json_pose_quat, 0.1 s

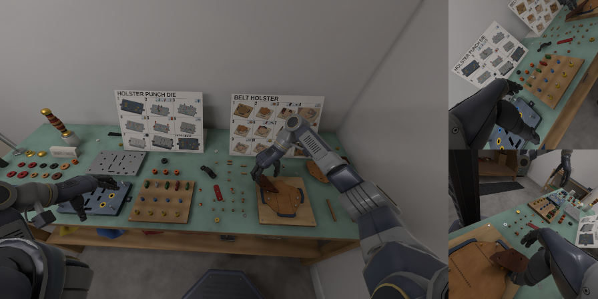R 493 -148 81, -19 -9 -98, -35 93 -1, 66, tips 15 6 125, 24 88 125, 6 87 125, -10 40 66, -22 39 59. L 327 417 152, 0 0 -100, -91 41 0, 96, tips 15 12 123, 21 -106 124, 4 -106 125, -13 -107 122, -28 -104 102. Base. Head 3 48. Camera 113 5 666, 67 3 -74, 5 -100 0
{"right": {"position": [0.493, -0.148, 0.081], "rotation": [0.102, 0.179, -0.978, 0.025], "gripper": 0.066, "thumb": [0.015, 0.006, 0.125], "index": [0.024, 0.088, 0.125], "middle": [0.006, 0.087, 0.125], "ring": [-0.010, 0.040, 0.066], "little": [-0.022, 0.039, 0.059]}, "left": {"position": [0.327, 0.417, 0.152], "rotation": [0.000, -0.544, 0.839, -0.001], "gripper": 0.096, "thumb": [0.015, 0.012, 0.123], "index": [0.021, -0.106, 0.124], "middle": [0.004, -0.106, 0.125], "ring": [-0.013, -0.107, 0.122], "little": [-0.028, -0.104, 0.102]}, "base": [0.000, 0.000, 0.000], "head": [0.052, 0.838]}

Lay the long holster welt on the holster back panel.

{"right": {"position": [0.494, -0.147, 0.065], "rotation": [0.123, 0.196, -0.972, 0.031], "thumb": [0.015, 0.006, 0.124], "index": [0.024, 0.087, 0.125], "middle": [0.006, 0.088, 0.125], "ring": [-0.010, 0.040, 0.065], "little": [-0.021, 0.039, 0.059]}, "left": {"position": [0.326, 0.417, 0.152]}, "head": [0.054, 0.838]}
